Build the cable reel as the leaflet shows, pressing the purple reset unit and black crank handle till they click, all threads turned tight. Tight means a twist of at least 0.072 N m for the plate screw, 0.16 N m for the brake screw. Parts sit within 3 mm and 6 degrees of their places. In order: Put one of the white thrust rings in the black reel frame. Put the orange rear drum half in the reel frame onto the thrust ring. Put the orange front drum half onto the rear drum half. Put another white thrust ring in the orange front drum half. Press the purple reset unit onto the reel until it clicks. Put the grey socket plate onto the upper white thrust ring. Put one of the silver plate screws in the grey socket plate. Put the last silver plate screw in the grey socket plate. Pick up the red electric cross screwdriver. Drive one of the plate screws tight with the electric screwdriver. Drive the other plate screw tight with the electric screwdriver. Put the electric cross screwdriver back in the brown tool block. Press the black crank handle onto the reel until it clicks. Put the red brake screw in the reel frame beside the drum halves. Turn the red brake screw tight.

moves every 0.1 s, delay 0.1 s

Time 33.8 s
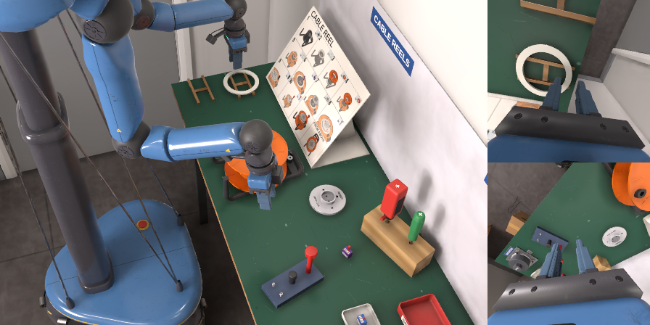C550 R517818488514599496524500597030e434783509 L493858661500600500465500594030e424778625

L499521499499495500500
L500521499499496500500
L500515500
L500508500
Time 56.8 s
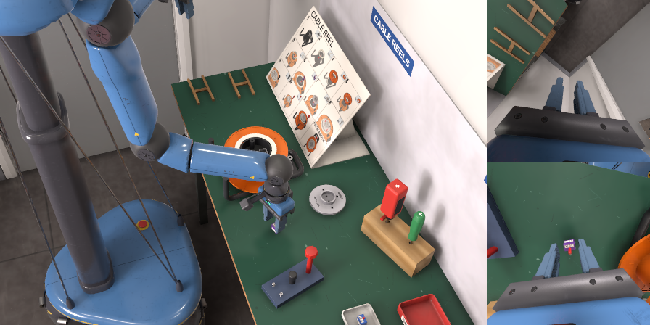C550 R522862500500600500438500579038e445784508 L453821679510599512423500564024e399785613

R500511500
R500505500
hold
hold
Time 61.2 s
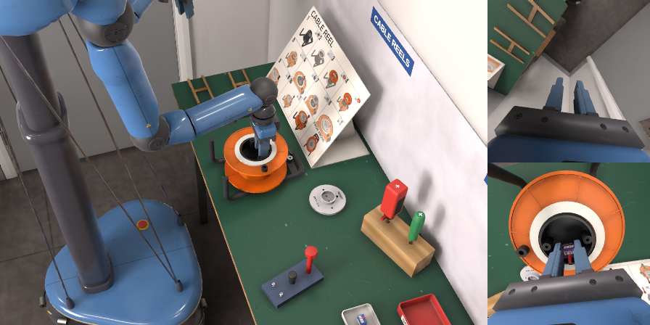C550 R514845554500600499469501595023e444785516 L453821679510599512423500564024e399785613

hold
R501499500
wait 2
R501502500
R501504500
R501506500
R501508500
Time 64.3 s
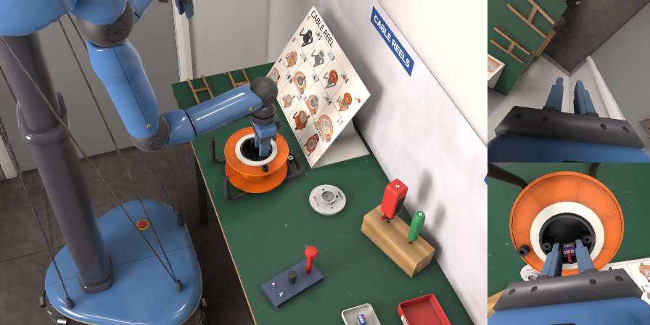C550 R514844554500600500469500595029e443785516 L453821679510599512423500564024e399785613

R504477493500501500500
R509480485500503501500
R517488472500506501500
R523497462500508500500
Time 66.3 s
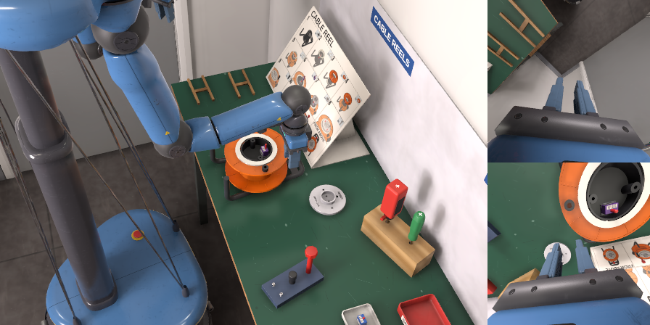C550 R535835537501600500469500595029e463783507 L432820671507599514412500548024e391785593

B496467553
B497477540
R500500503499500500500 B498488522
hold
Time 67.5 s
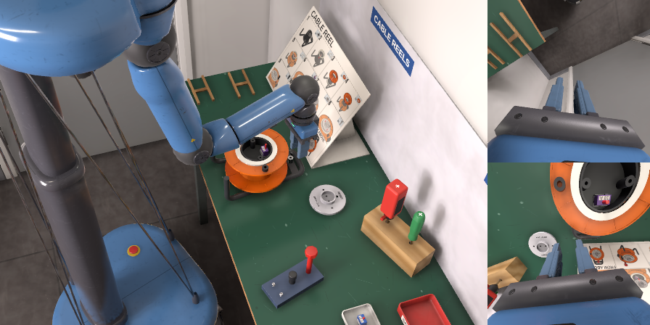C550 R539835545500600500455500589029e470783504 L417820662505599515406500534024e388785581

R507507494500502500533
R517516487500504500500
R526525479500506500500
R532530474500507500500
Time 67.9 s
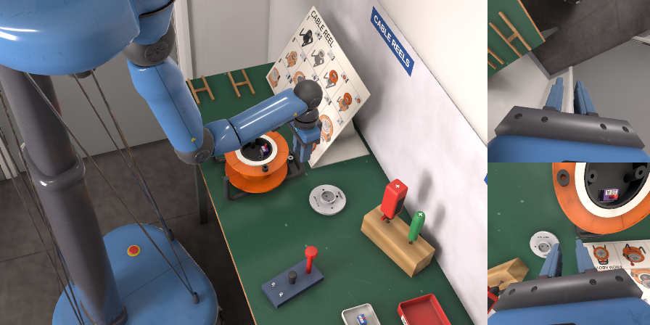C550 R544840541500600500459500591037e474783505 L417821662505599514406500534024e388785581

R533532473500507500500
R531530475500507500500
R523522482500506499500
R514513489500504499500
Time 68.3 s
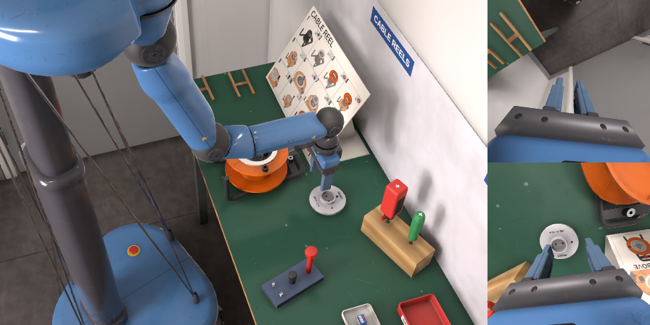C550 R558853530499600500469500595062e484780505 L417821662505599515406500534024e388785581

R507507493
R504503497
R502501499
hold
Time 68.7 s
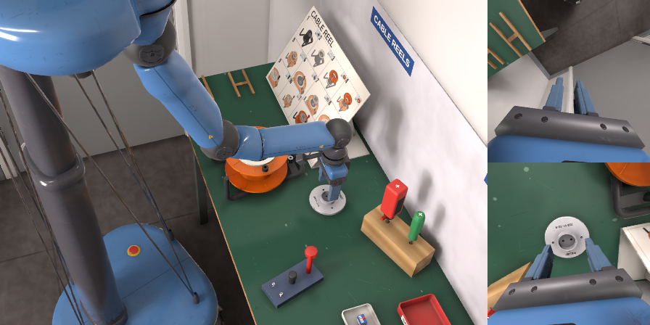C550 R561856528500600500471500596062e487779505 L417821662505599515406500534024e388785581

hold
hold
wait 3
R499500499
hold
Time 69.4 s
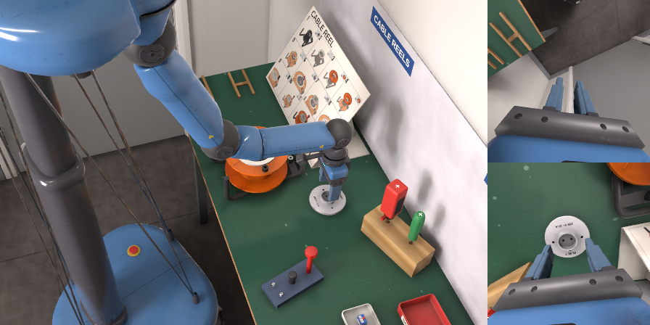C550 R561856528500600500471500596062e486779505 L417821662505599515406500534024e388785581

hold
hold
R500511498
R501521497500499500500
R500521498
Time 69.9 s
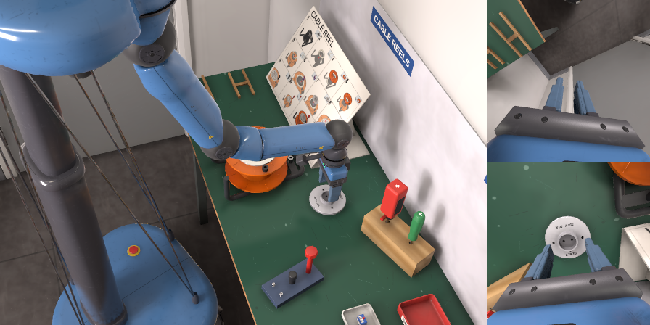C550 R561860527500600500471500596062e488778505 L417821662505599515406500534024e388785581

R501515499
R500508500
hold
hold
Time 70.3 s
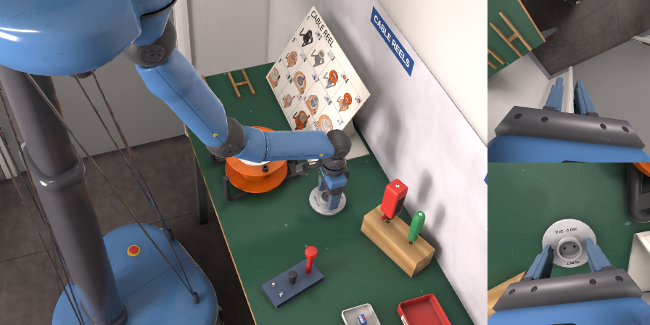C550 R561865527500600500470500595062e490778505 L417821662505599515406500534024e388785581

hold
R500499500500500500460
R500500500500500500460
R500500500500500500460
hold
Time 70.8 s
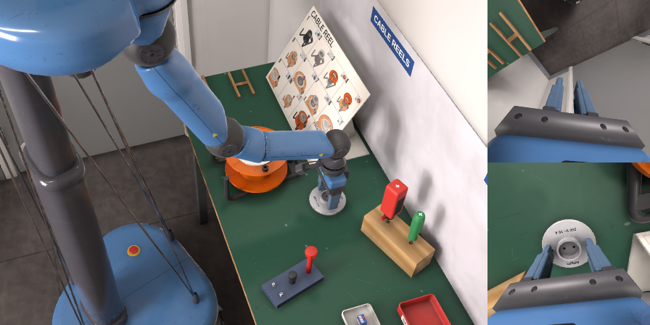C550 R561865527500600500470500595062e489778505 L417821662505599515406500534024e388785581

R500499500500500500460
R500500499500500500460
R500500499500500500490
R500500500500500500490
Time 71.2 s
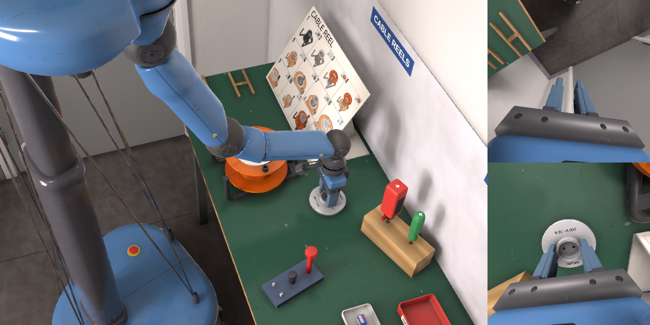C550 R561865527500600500470500595044e490778505 L417821662505599515406500534024e388785581

R500500500500500500490
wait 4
R497489500
R491477501
R480468502
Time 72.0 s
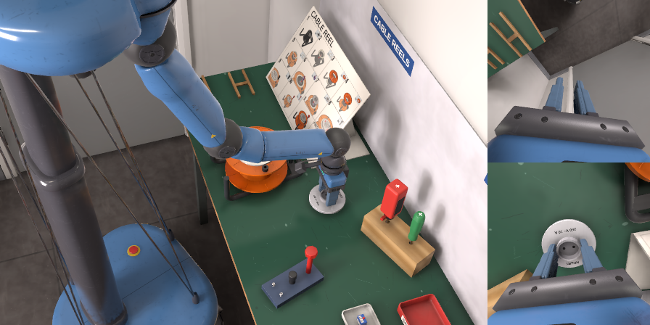C550 R559861527500600500470500595044e486779504 L417821662505599515406500534024e388785581

R470463503
R465460503
R464460504
R464460504
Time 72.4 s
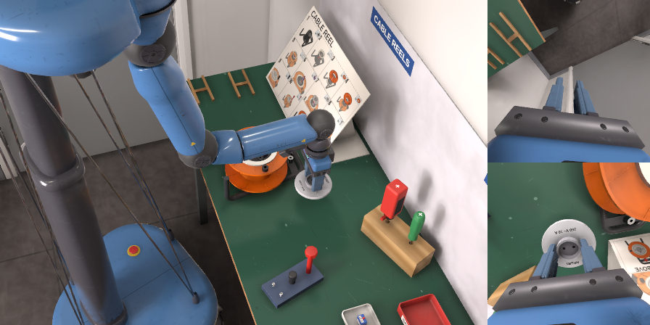C550 R545844528501600500470500595044e470784501 L417821662505599515406500534024e388785581

R464462505500499501500
R461471510
R459481518
R460491529
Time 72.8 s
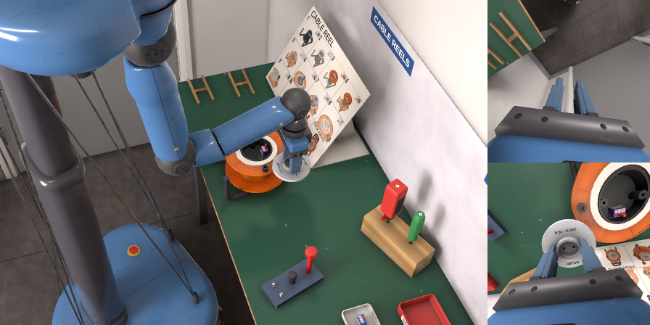C550 R529831533501600500470500595044e458785497 L417821662505599515406500534024e388785581

R462497536
R465500538
R468501536
R477504526
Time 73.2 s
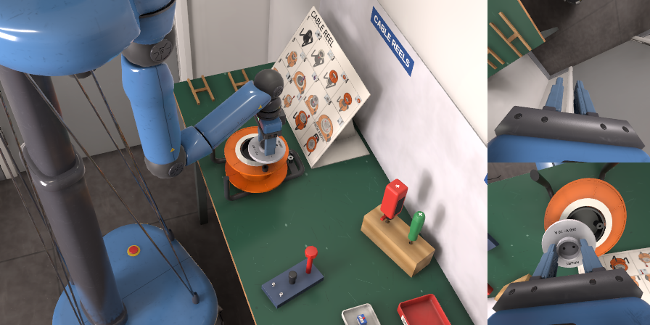C550 R513830548500600499470501595044e455785495 L417821662505599515406500534024e388785581

R487506514
R494505507
R497503503
hold
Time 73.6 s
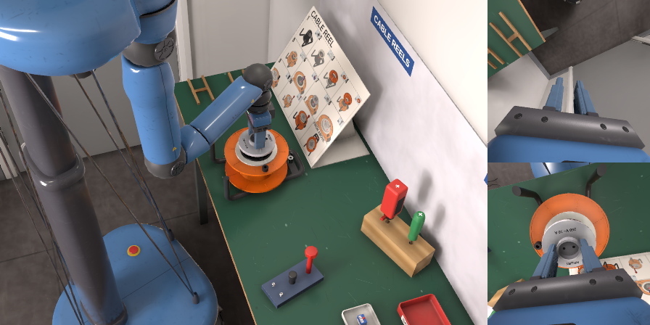C550 R509832552500600500470500595044e455785495 L417821662505599515406500534024e388785581

R500500501
hold
hold
hold
R500504500
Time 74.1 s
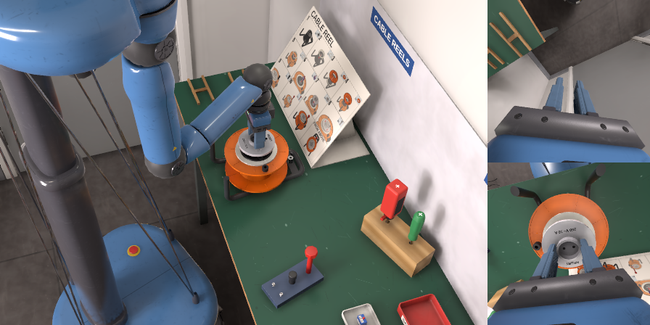C550 R509832553500600500470500595044e455785496 L417821662505599515406500534024e388785581

R500509500
R500511500
R500510500
R500509500
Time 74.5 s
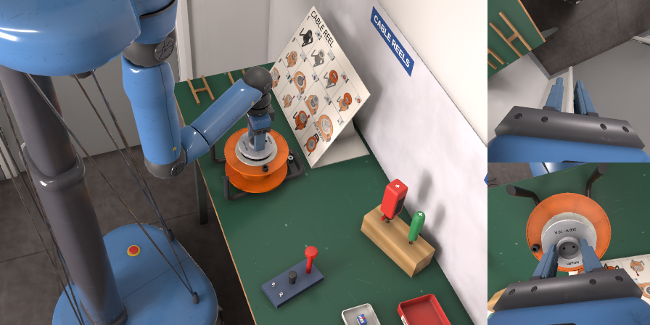C550 R510836553500600500470500595044e455785495 L417821662505599515406500534024e388785581

R500508500
R500504500
hold
hold
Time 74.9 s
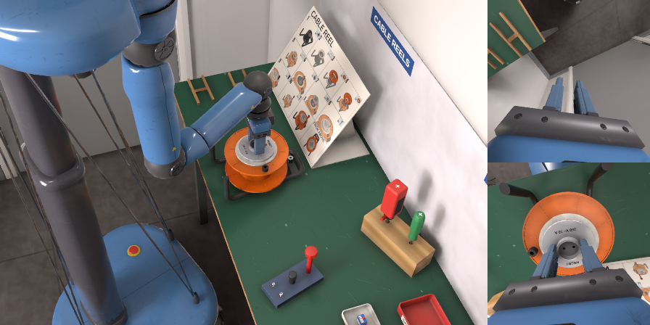C550 R510839553500600500470500595044e454785495 L417821662505599515406500534024e388785581

R500500500501500500512
hold
hold
hold
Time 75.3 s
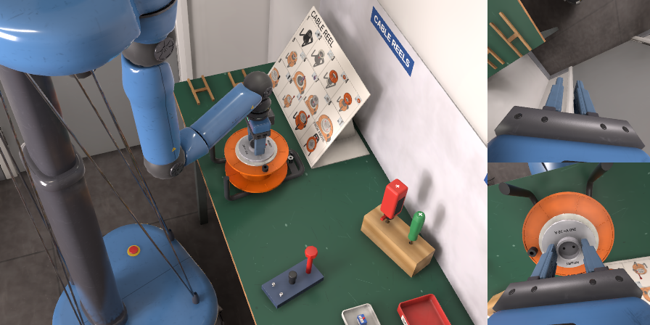C550 R510839553500600500469500595056e454785495 L417821662505599515406500534024e388785581

hold
hold
R501494499
R502484497500501500500
R509475491500505500500
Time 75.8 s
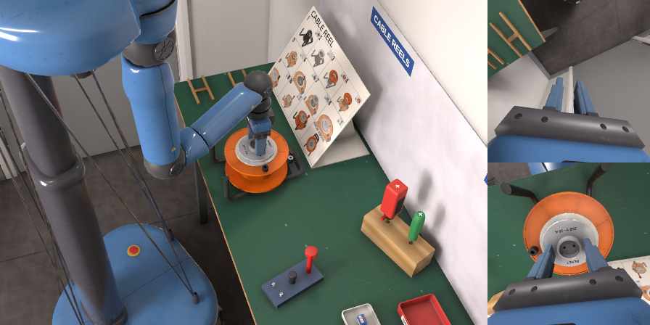C550 R510836552500600501470499595056e454785495 L417821662505599515406500534024e388785581

R520471482499511500500
R525472473499516500500
R525476465500518500500
R521483458500518500500
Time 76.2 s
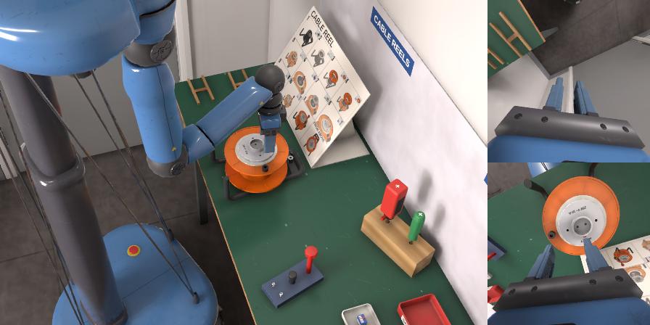C550 R520824541500600501491499600056e456785496 L417821662505599514406500534024e388785581

R515491452499517500500
R510496449499517499500
R508499449499517499500
R508500449499517500500
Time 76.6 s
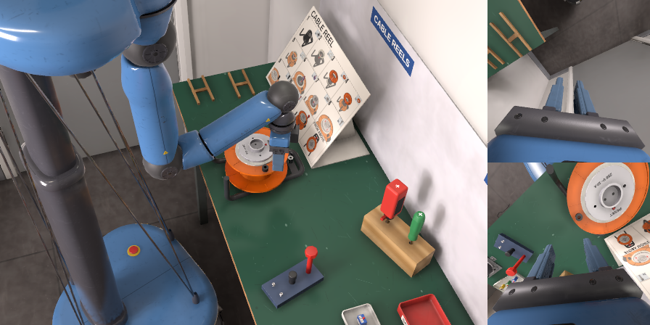C550 R525821520500600501517499598056e452785494 L417821662505599515406500534024e388785581

R508501448500517500500
R508501448500517500500
R508501448499517500500
R508501448499517500500
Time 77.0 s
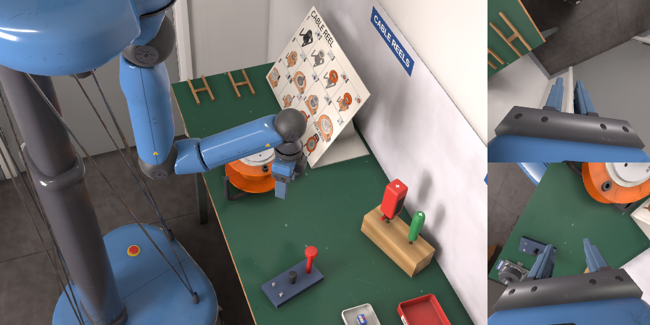C550 R529821497500600501542499591056e452785495 L417821662505599514406500534024e388785581

R507503448499517500500
R505507449499518500500
R504512450499519500500
R502519452499520500500
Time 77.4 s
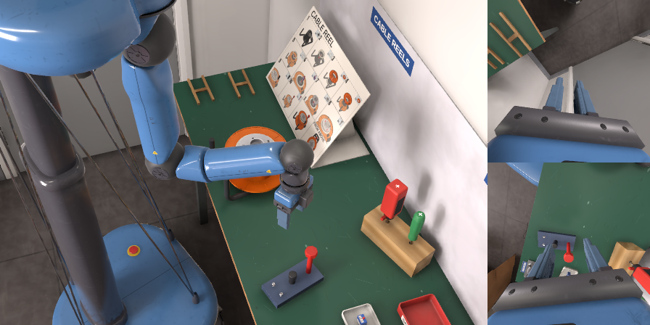C550 R531824475500600501565499576056e456785494 L417821662505599515406500534024e388785581

R500525454499520500500
R497531459499520500500
R494537464499520500500
R493540469499519500500
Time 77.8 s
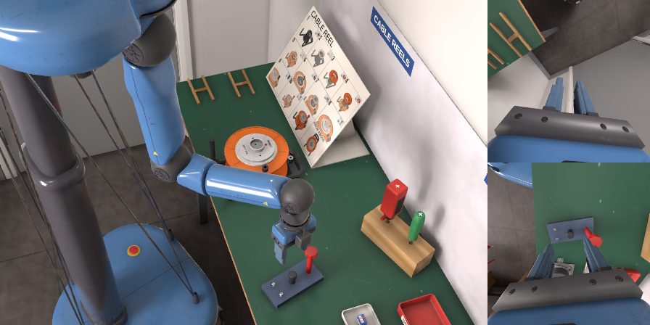C550 R530837457500600501585499553056e459785492 L417821662505599515406500534024e388785581

R492540475499517500500
R492535482499513500500
R494525489499509500500
R496514494499505500500
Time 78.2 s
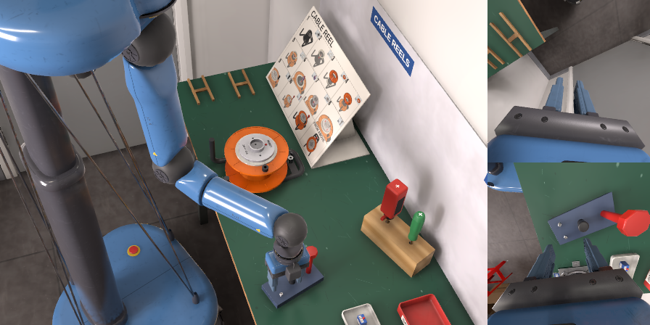C550 R527852448500600500594500534056e460785491 L417821662505599515406500534024e388785581

R498507497499502500500
R499504498500501500500
hold
R500500500
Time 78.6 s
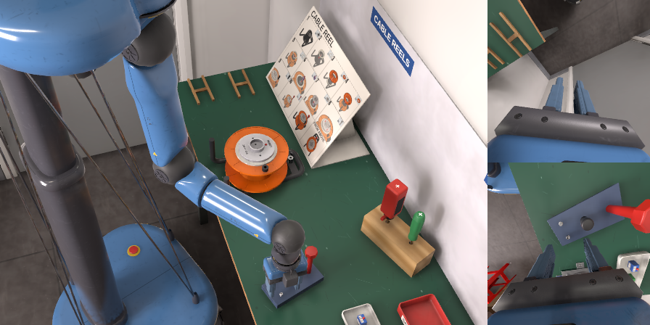C550 R526854447500600500595500532056e460785491 L417821662505599515406500534024e388785581

hold
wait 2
R500507500500501500464
R500515499
R500518499
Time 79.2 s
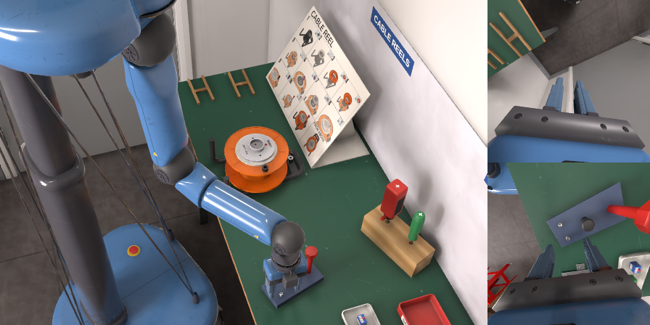C550 R526857447500600500595500531056e461785491 L417821662505599515406500534024e388785581

R500518500
R500514500
R500510500
hold
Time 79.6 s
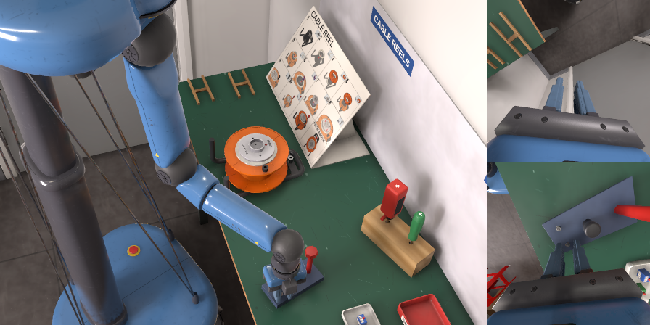C550 R526864447500600500595500531020e462785490 L417821662505599515406500534024e388785581

R499501500
hold
hold
R500500500500500500480
hold
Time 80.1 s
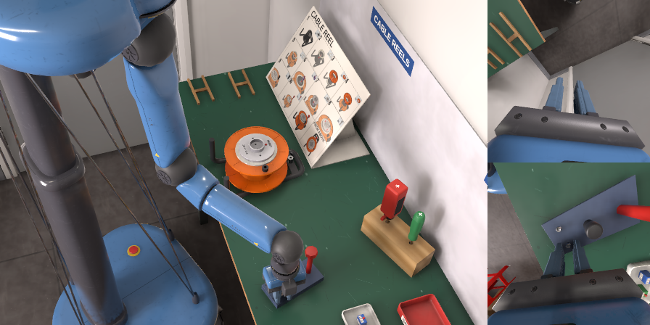C550 R526864447500600500595500531020e462785490 L417821662505599515406500534024e388785581

hold
hold
hold
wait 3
R500488501
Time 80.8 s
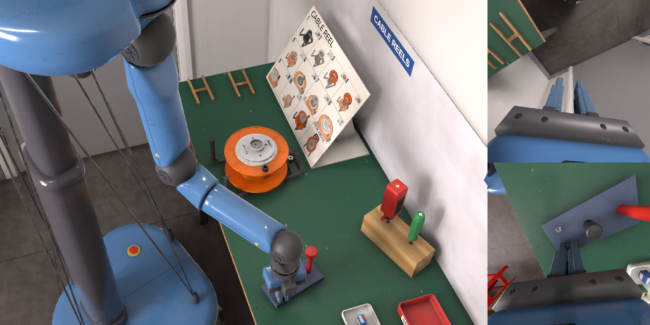C550 R526864447500600500595500531008e462785490 L417821662505599515406500534024e388785581

R500475503
R503466514500498500500
R506462527500496500500
R507461535500496500500
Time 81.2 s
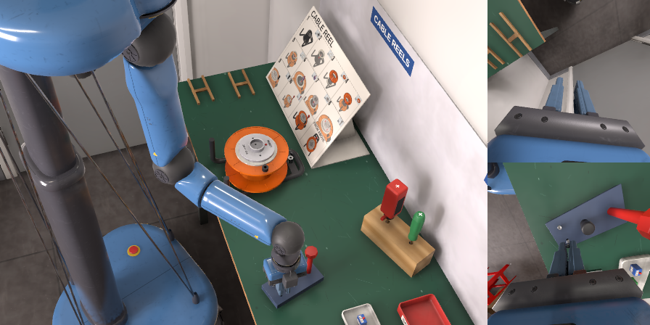C550 R527853451500600500594500533008e458785493 L417821662505599515406500534024e388785581

R508461538500495500500
R507463541501495500500
R506465543501495500500
R504470547501495500500
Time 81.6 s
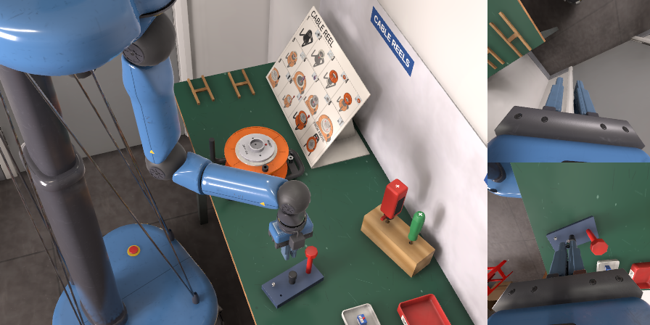C550 R530836468501600499592500540008e454785495 L417821662505599515406500534024e388785581

R502476550501495500500
R499484553500494500500
R497490555500494500500
R494496556501495500500
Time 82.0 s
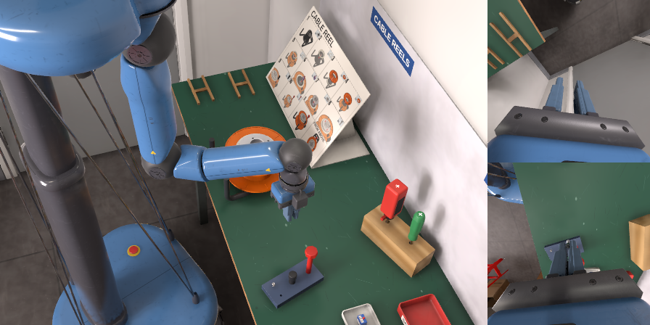C550 R530827490501600499588500547008e452785495 L417821662505599515406500534024e388785581

R492500556501495501500
R489502555501495501500
R486503555501495500500
R482504554501495500500
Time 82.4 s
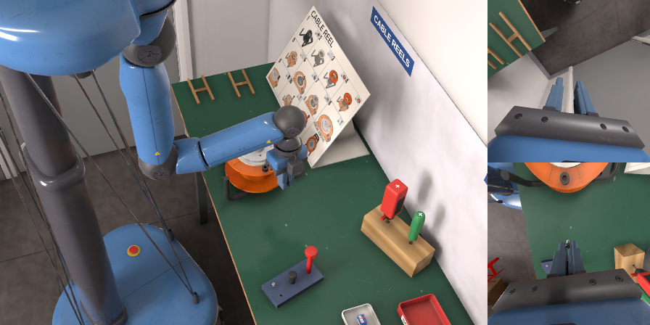C550 R526826514500600499584500554008e451785494 L417821662505599515406500534024e388785581

R479505552501495500500
R478506550501495500500
R479507545501496500500
R485509532501497500500
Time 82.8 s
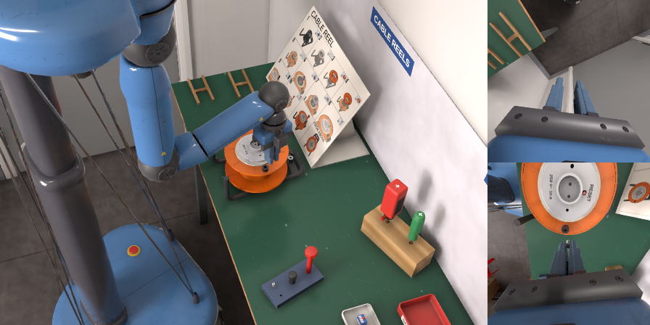C550 R517829536501600499580500560008e452785493 L417821662505599515406500534024e388785581

R492510518
R496508508
R498505503
hold
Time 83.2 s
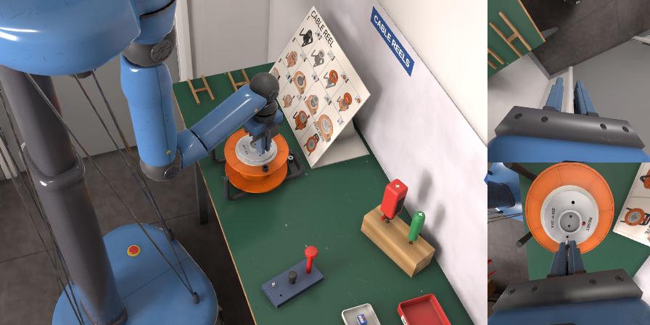C550 R514832543501600500579499561008e452785493 L417821662505599515406500534024e388785581

hold
R500500501
hold
hold
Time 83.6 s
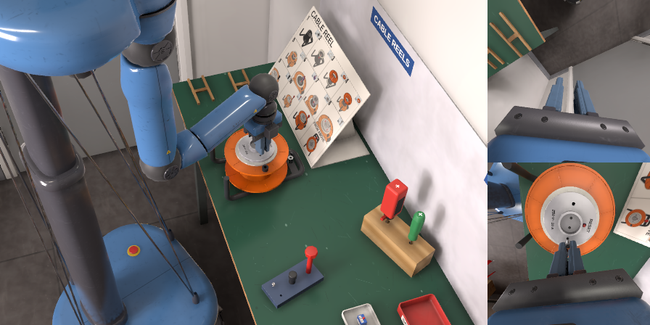C550 R514833544501600500579499561008e452785493 L417821662505599515406500534024e388785581

hold
R500504499500499501500
R499508499
R499509500
R499507500
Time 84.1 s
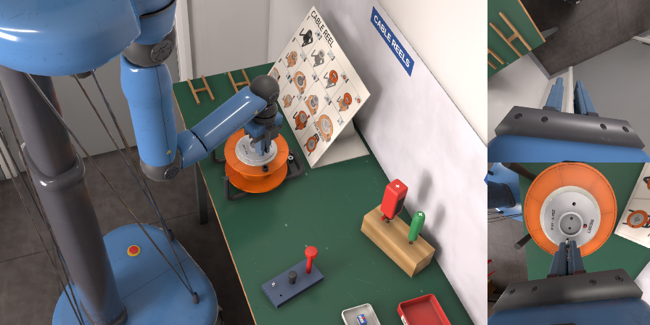C550 R514835543500600500578500562008e452785493 L417821662505599515406500534024e388785581

R500503500
hold
R500500500
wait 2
R500503500
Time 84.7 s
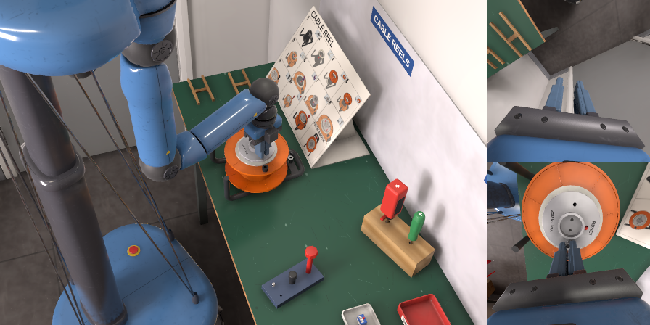C550 R514836544500600500578500562008e452785493 L417821662505599515406500534024e388785581

R500506500
R500506499
R500508499
hold
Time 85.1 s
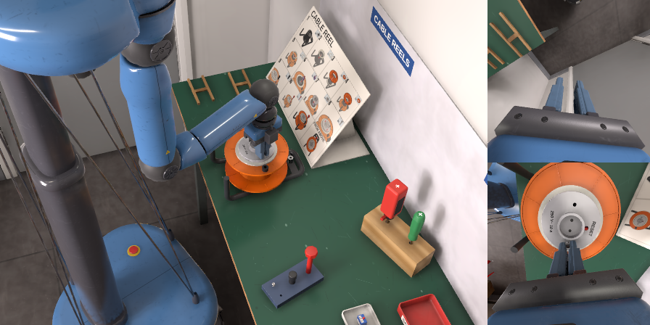C550 R514837544500600500578499562008e452785493 L417821662505599515406500534024e388785581

hold
hold
R501504500
R502502500
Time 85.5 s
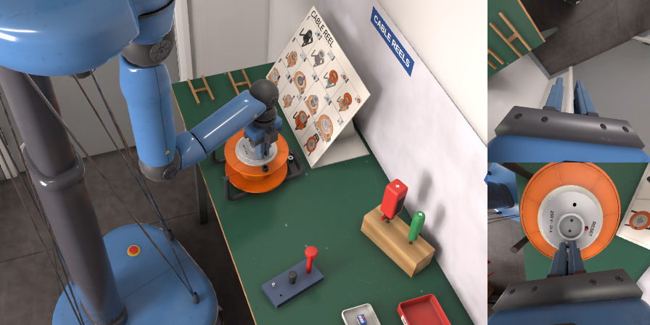C550 R514837544500600500578500562008e452785493 L417821662505599515406500534024e388785581

R501501501
hold
R498501500
hold
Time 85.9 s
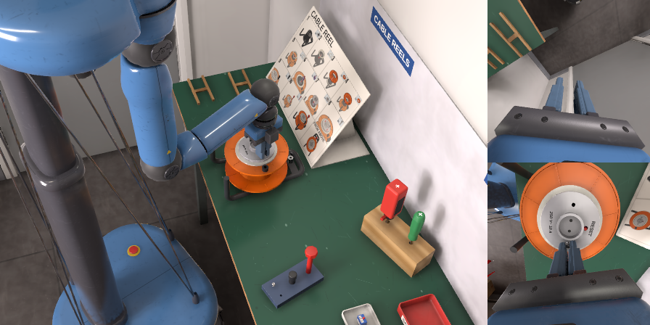C550 R514837544500600500578500562008e452785493 L417821662505599515406500534024e388785581

R498501499
R498501498
R500501498
R501501498
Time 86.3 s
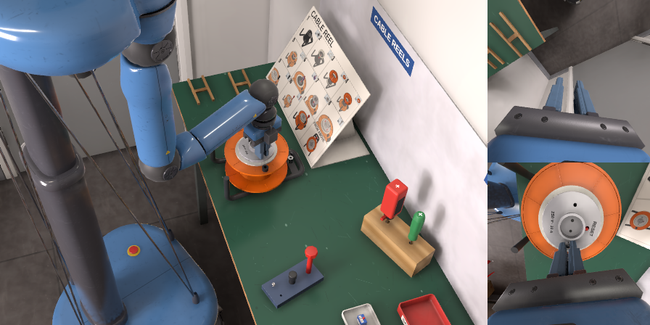C550 R513837543500600500578500562008e452785493 L417821662505599515406500534024e388785581

R502501499
R502500500
R502499501
R501500502
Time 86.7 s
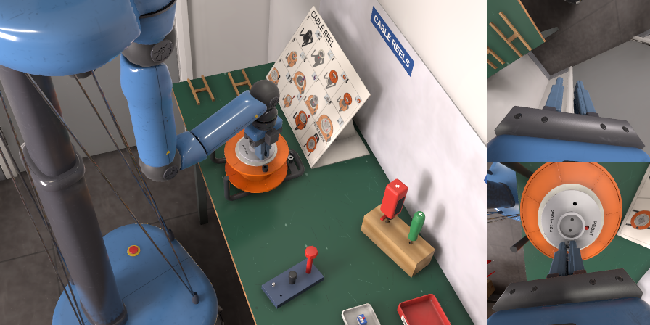C550 R514838543499600500578501562008e452785493 L417821662505599515406500534024e388785581

R501503501
R500505500
R500504500
hold
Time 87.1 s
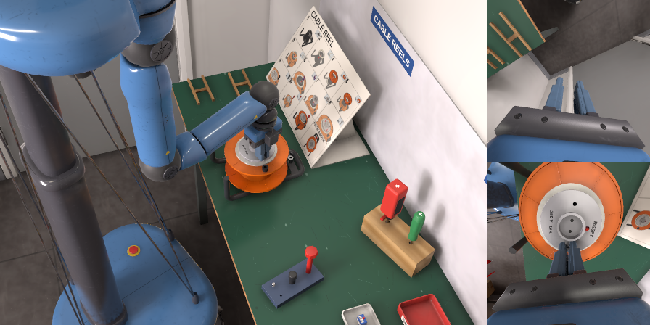C550 R514839543500600500578500562008e452785493 L417821662505599515406500534024e388785581

hold
hold
R500499501500500500512
hold
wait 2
